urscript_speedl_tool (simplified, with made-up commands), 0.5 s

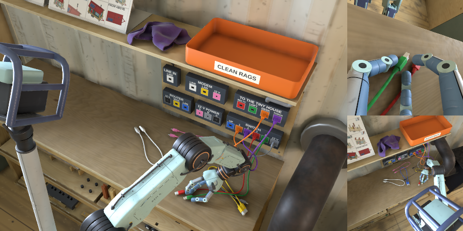R 72 1274 829, -77 59 -23, -45 -26 85, 28, tips 0 -23 147, 20 11 147, -16 12 146. Base. Camera 1298, 0 70 72, 100 0 0

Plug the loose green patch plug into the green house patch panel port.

speedl(in_tool([0.000, -0.001, 0.002, 0.00, 0.00, 0.00]), a=5)
rq_move(202)
set_thumb([0.000, 0.002, 0.000])
set_index([-0.003, -0.001, 0.000])
set_middle([-0.002, -0.004, 0.000])
set_base([0.000, 0.000, 0.000])
